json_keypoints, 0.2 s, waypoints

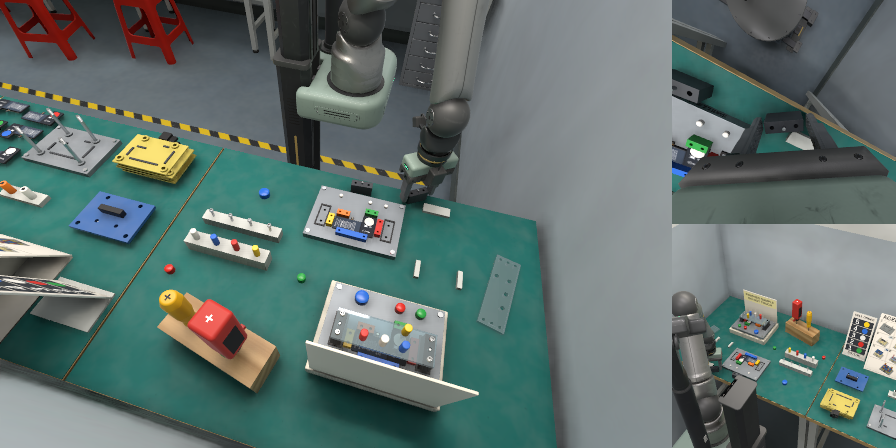R 271 -312 846, 0 0 -100, 83 55 0, 62. Base. Camera 184 -849 1440, -11 55 -83, 97 26 4
{"arm": {"points": [271.2, -312.1, 965.9, 237.0, -334.7, 846.0, 305.1, -289.3, 845.9]}, "base": [0.0, 0.0, 0.000]}

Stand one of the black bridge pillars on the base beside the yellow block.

{"arm": {"points": [270.8, -311.5, 967.1, 253.4, -323.0, 847.1, 288.1, -299.7, 847.1]}, "base": [0.1, 0.0, 0.000]}
